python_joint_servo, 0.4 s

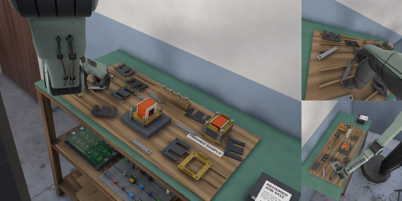R joints -53 33 52 -38 -84 104, 557 422 37, 10 10 -99, 71 -70 0, 46, tips 19 10 149, 19 98 150, 8 53 78, -14 50 69. Torso joints 773. Base. Camera -172 -339 744, 68 44 -59, 59 -80 9
arm.servo_j([-0.927, 0.576, 0.908, -0.663, -1.470, 1.820])
arm.gripper.move(0.046)
arm.move_thumb(0.019, 0.010, 0.149)
arm.move_index(0.019, 0.098, 0.150)
arm.move_middle(0.008, 0.053, 0.078)
arm.move_ring(-0.014, 0.050, 0.069)
torso.move(0.773)
base.move(0.000, 0.000, 0.000)

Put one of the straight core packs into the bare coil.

arm.servo_j([-0.926, 0.555, 0.986, -0.655, -1.517, 1.781])
arm.gripper.move(0.032)
arm.move_thumb(0.021, 0.040, 0.145)
arm.move_index(0.023, 0.070, 0.146)
arm.move_middle(0.008, 0.054, 0.077)
arm.move_ring(-0.014, 0.052, 0.067)
